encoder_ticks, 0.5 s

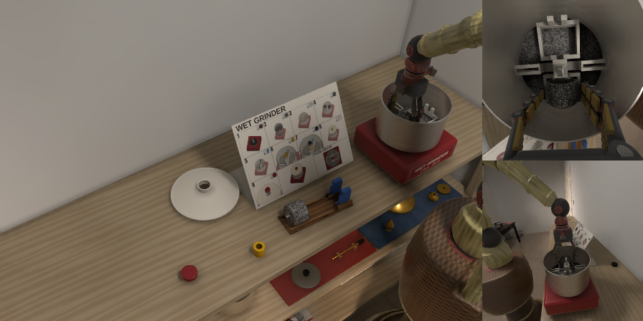R joints 31 -2 33 102 0 47 -105, 440 -245 195, 0 0 -100, -96 28 0, 84. Torso joints 280. Base. Camera -35 1078 1360, 46 -51 -73, -74 -67 -1
2401,2024,2421,3212,2048,2579,857,84,280,0,0,2048

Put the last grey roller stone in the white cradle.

2352,1932,2368,3234,2041,2656,916,90,280,0,0,2048
